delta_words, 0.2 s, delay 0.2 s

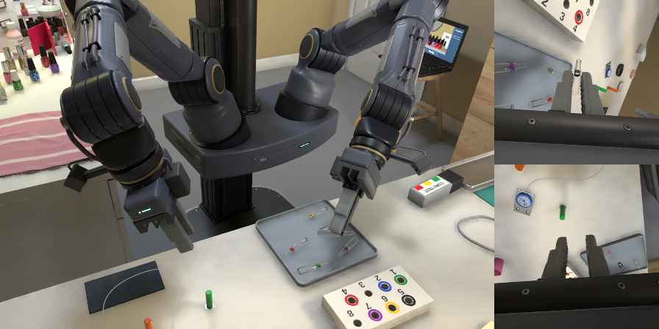R -87 425 430, 34 94 3, -8 0 100, 22. L 154 470 500, -41 64 -65, -41 -76 -50, 10. Camera 558, 0 57 82, 100 -1 0

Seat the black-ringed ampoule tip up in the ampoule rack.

R right 0 L right 43 up 6 near 40 tipnear 25 cw 11 tipright 27 close 2
